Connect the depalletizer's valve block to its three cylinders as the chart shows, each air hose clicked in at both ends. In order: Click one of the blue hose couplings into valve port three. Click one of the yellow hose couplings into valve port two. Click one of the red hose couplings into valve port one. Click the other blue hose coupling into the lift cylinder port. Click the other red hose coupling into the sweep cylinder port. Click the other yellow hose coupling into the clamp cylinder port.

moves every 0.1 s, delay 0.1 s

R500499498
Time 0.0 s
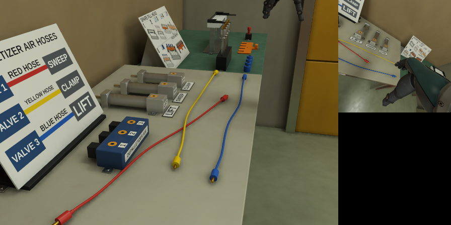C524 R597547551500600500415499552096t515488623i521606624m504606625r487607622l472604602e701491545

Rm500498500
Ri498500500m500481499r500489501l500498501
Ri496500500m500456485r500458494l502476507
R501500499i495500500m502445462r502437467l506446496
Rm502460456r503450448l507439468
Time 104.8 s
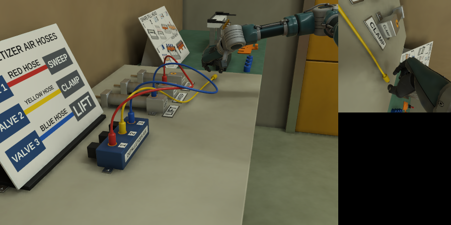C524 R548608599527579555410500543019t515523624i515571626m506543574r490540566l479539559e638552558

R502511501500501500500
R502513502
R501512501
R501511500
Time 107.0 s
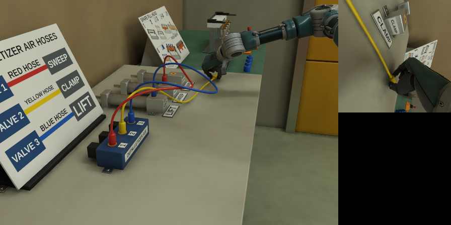C524 R548615601527579555410500544005t515532624i516559625m506543573r490540565l479539558e637553558

R501490499t503526490i505476489m500500497r500500497l501501498
R500488498t502517495i503484494m500500497r500500497l501500498
R500487498t501513496i502488496m500500497l500500498
R501488499m500500497r500500497l500500498
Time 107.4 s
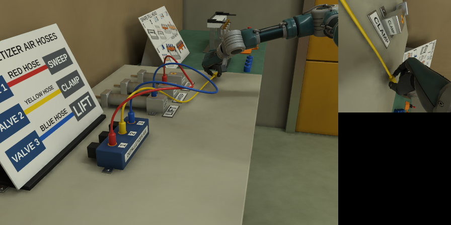C524 R548611601527579555410500544005t515532624i517559625m506543569r491540561l480540555e638552558

R501492499m500500497l500500498
Rm500500497r500501497l500501498
hold
Rt502513496m500500497r499501498l500501499
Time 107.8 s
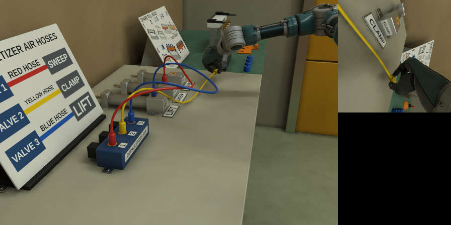C524 R548609601527579555410500544005t515532624i516559625m506544566r491541558l479540552e638552558

hold
hold
Rm500501499r500501499l500501499
hold
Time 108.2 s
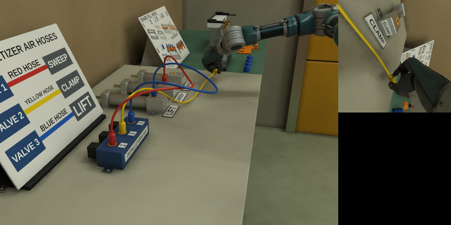C524 R548609601527579555410500544005t516531624i516559625m506545563r490542556l478542551e638552558

hold
Rr500502499
R500498499499500501500
R498495499496501504500
R496492499492502507500
R495491499488503509500
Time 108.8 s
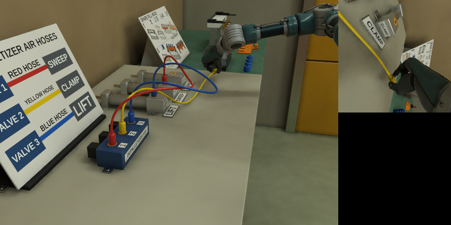C524 R547607601524583550411498545005t516531624i516559625m506545563r490543556l478542551e639552558

R494490500486504511500
R494490499486504511500
R493489499486503511500
R493489499486503511500
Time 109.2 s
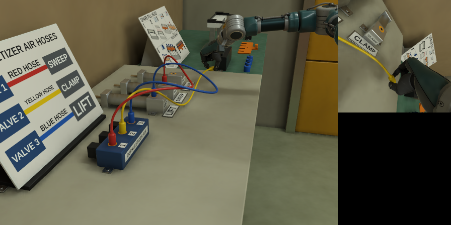C524 R544604600512594531414495550005t516531624i516559625m506545563r490543556l478542551e640552558

R494489500486503512500
R494490500486504511500
R494490499486504511500
R493490498486503511500
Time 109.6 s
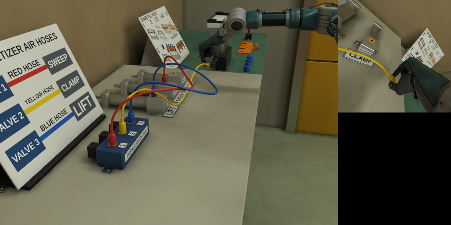C524 R540600599495600508418492557005t516531624i516559625m506545563r490543556l478542551e641551557

R495491499486503511500
R494491500486504511500
R494491500486504512500
R494491499486503512500
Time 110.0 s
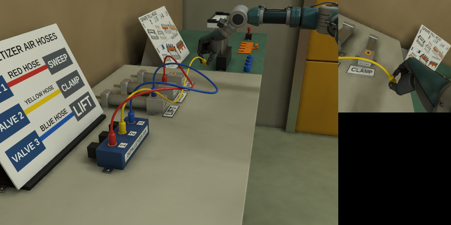C524 R537597599480598490422491562005t516531624i516559625m506545563r490543556l478542551e642551557

R494492499486503511500
R494492499486503511500
R493492498486504511500
R492492498486504511500
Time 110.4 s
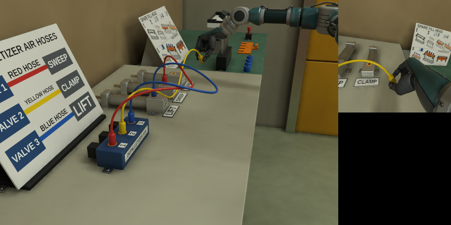C524 R533593599464589472426492567005t516531624i516559625m506545563r490543556l478542551e642551557

R489494497486503511500
R486497497486503511500
R482499496486504511500
R478501495486504511500
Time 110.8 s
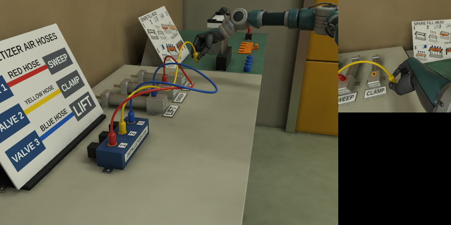C524 R526591597449574457431495572005t516531624i516559625m506545563r490543556l478542551e639552558

R476503494487503510500e480501503
R478504495489503509500e480502503
R482502495491503507500
R486502496493502506500
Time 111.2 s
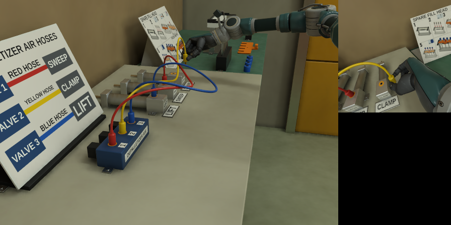C524 R516593595439559447434499575005t516531624i516559625m506545563r490543556l478542551e631553559

R490501496496501504500
R496502497498501502500
R500501497
hold
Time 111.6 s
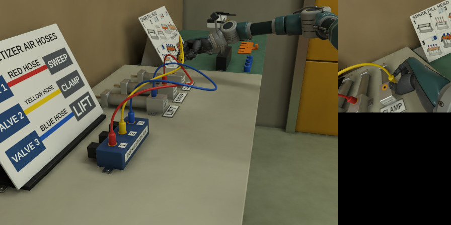C524 R513594595436554446435499576005t516531624i516559625m506545563r490543556l478542551e629554559

hold
hold
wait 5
R500499497
R495500491501500499500
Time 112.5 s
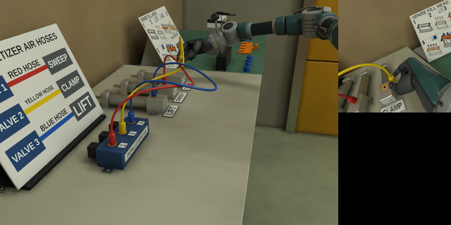C524 R513594595436554446435499576005t516531624i516559625m506545563r490543556l478542551e629554559

R490502484
R487503481502499499500
R487504481502500498500
R489503483
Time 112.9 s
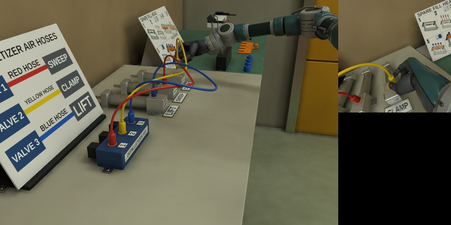C524 R508596588437557447435499576005t516531624i516559625m506545563r490543556l478542551e627554559

R492501485501500499500
R496502491
R499503496
R501504498
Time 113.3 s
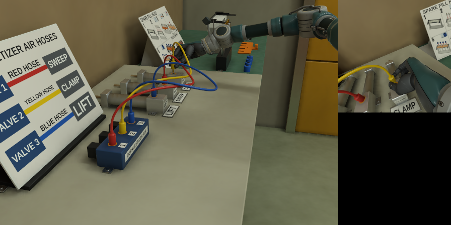C524 R506597585438558447435499576005t516531624i516559625m506545563r490543556l478542551e626554559

R501503498
hold
hold
hold
